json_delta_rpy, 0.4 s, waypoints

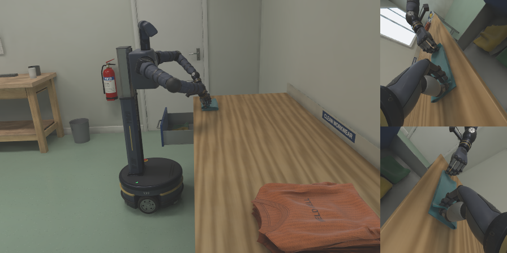R 476 -70 828, 25 19 -95, -3 98 19, 1, tips 15 41 123, 21 57 125, 4 56 125, -13 55 121, -28 57 109. L 455 160 828, 35 -16 -92, -3 98 -18, 6, tips 15 -38 123, 21 -60 125, 4 -59 125, -12 -57 122, -28 -59 109. Base. Camera 479 -2319 1490, -5 94 -34, 100 4 -4

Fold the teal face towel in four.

{"right": {"position": {"x": -0.2, "y": -6.7, "z": 3.8}, "grip": 0.23, "thumb": {"thumb_x": -0.4, "thumb_y": -13.7, "thumb_z": 0.9}, "index": {"index_x": 0.1, "index_y": 9.0, "index_z": -0.1}, "middle": {"middle_x": -0.1, "middle_y": 9.4, "middle_z": 0.2}, "ring": {"ring_x": 0.0, "ring_y": 12.1, "ring_z": 0.0}, "little": {"little_x": 0.0, "little_y": 12.4, "little_z": 0.0}}, "left": {"position": {"x": 0.0, "y": 6.8, "z": 3.7}, "grip": 0.25, "thumb": {"thumb_x": -0.2, "thumb_y": 12.1, "thumb_z": 0.8}, "index": {"index_x": 0.0, "index_y": -7.0, "index_z": 0.1}, "middle": {"middle_x": 0.0, "middle_y": -8.9, "middle_z": 0.4}, "ring": {"ring_x": 0.0, "ring_y": -11.3, "ring_z": 0.0}, "little": {"little_x": 0.0, "little_y": -11.5, "little_z": 0.0}}}
